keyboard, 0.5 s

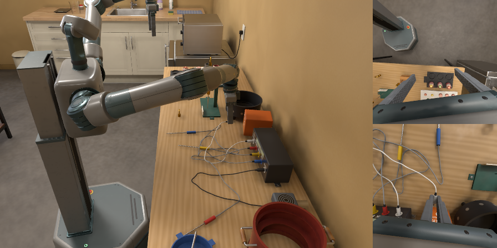R 225 740 1168, 10 99 0, 4 0 100, 11. L -211 473 1796, 0 100 0, -23 0 97, 128. Base. Camera 814, 1 55 84, 100 -1 0

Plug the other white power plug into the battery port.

R> d38 f18 w21 e1 x11
